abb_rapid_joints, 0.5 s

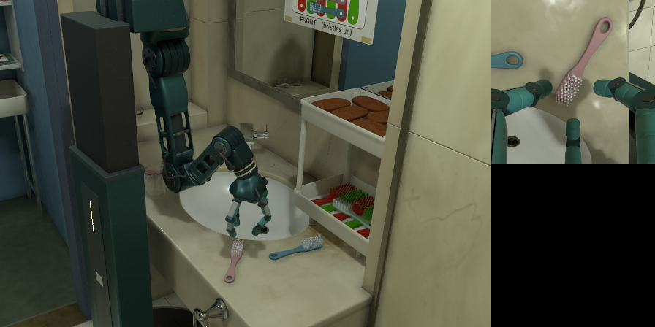R joints 85 3 135 17 -107 149, 113 -303 94, -16 1 -99, -68 73 11, 55, tips 0 -36 152, 31 18 152, -31 18 152. Torso joints 664. Base. Camera -636 -1215 855, 57 69 -43, 78 -63 3
MoveAbsJ [85.1,2.9,135.0,16.5,-106.7,148.7], vmax, fine, tool0;
g_MoveTo 54.8;
Set_thumb [0.0,-35.9,152.1];
Set_index [30.6,17.7,152.3];
Set_middle [-31.0,17.9,152.3];
Set_torso [663.9];
Set_base [0.0,0.0,0.0];

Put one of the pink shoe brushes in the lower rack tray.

MoveAbsJ [84.4,0.8,135.7,14.6,-105.4,148.8], vmax, fine, tool0;
g_MoveTo 54.6;
Set_thumb [0.0,-36.0,152.1];
Set_index [30.4,17.4,152.3];
Set_middle [-31.0,18.2,152.2];
